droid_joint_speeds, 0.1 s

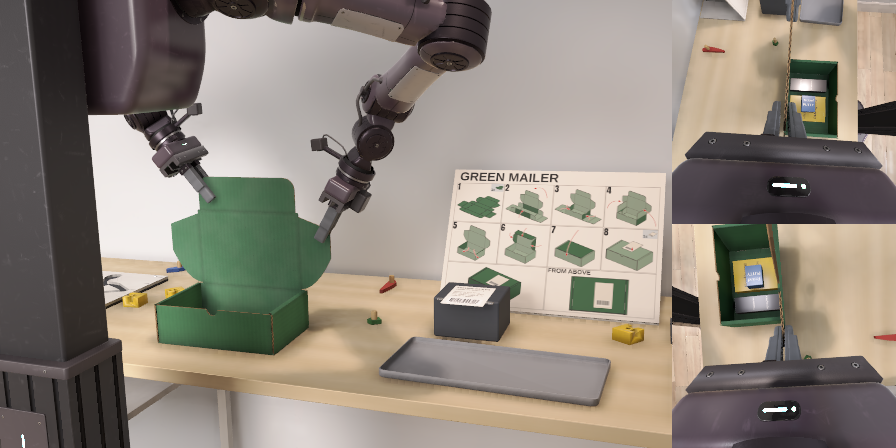R joints 59 60 -85 100 -52 6 33, 435 -171 187, 1 50 -87, 100 1 2, 3. L joints 50 53 -68 110 -56 -2 43, 433 63 256, 6 -62 -79, -100 -2 -7, 9. Torso joints 900. Base. Camera -894 -745 492, 91 37 -19, 37 -93 -3

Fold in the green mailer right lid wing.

[0.00, -0.01, 0.00, 0.00, 0.00, 0.00, 0.01, 1.00, 0.00, 0.00, 0.00, 0.00, 0.00, 0.00, 0.00, 1.00, 0.000, 0.000, 0.000, 0.00]
